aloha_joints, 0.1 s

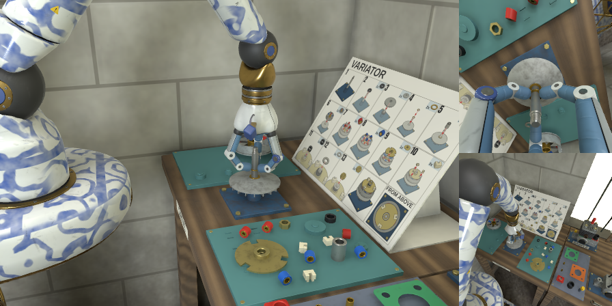R joints 6 34 16 111 -15 38 -102, 489 58 878, 0 0 -100, -54 84 0, 17, tips 0 -17 132, 15 7 132, -14 8 132. Torso joints 544. Base. Camera 205 -702 1265, 26 88 -40, 96 -29 0
[0.097, 0.588, 0.287, 1.935, -0.263, 0.659, -1.785, 0.12, 0.000, -0.017, 0.132, 0.015, 0.007, 0.132, -0.014, 0.008, 0.132, 0.544, 0.000, 0.000, 0.000]

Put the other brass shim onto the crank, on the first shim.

[0.086, 0.619, 0.275, 1.941, -0.279, 0.619, -1.771, 0.01, 0.000, -0.014, 0.131, 0.011, 0.005, 0.130, -0.010, 0.006, 0.130, 0.544, 0.000, 0.000, 0.000]
